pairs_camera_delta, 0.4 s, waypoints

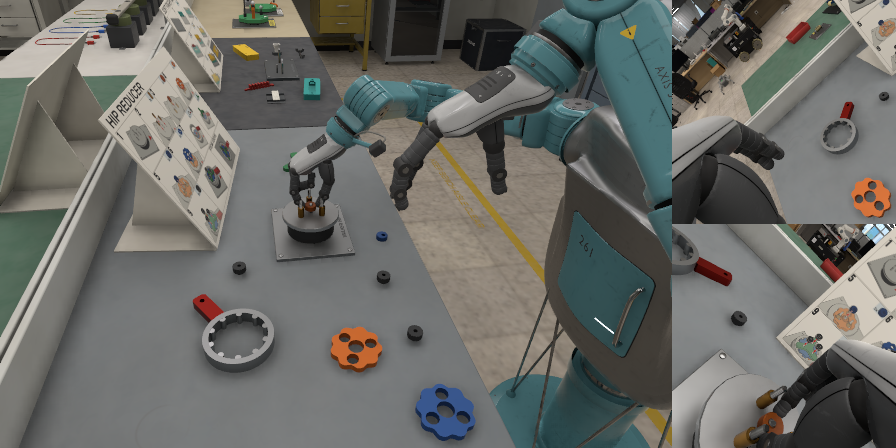R -50 -43 891, -3 81 59, -98 7 -16, 9, tips 15 30 124, 16 63 125, 7 44 65. L 127 -39 505, -3 81 58, 98 -9 17, 96, tips 15 12 123, 21 -106 124, 4 -106 125. Base. Camera 1409, 3 -81 -58

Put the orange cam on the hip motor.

R: position x=+0 y=+6 z=+5 rotation rx=+0.0 ry=-0.4 rz=-0.4 grip=-9 thumb thumb_x=+1 thumb_y=+6 thumb_z=-2 index index_x=+1 index_y=-6 index_z=-2 middle middle_x=+0 middle_y=+0 middle_z=+0 | L: position x=+0 y=-1 z=-1 rotation rx=+0.0 ry=-0.1 rz=+0.2
